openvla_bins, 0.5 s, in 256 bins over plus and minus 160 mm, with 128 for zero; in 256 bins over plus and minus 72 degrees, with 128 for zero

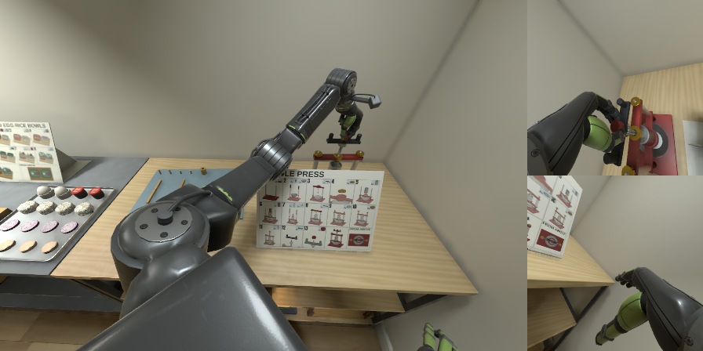R 354 405 409, 46 35 82, 64 -77 -3, 96, tips 15 -12 123, 21 106 124, 4 106 125, -13 107 122, -28 104 102. L 308 -147 659, -1 74 68, -82 38 -43, 15, tips 18 -32 124, 23 -61 124, 6 -63 125, -10 -40 61, -21 -40 55. Base. Head 51 43. Camera 647, 0 -74 -68

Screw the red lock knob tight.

128 128 128 128 128 128 255 128 128 128 128 128 128 128 128 128 128 128 128 128 128 128 128 127 128 128 157 155 1 127 128 127 128 128 128 128 128 128 128 127 125 127 127 125 128 128 128 128 128
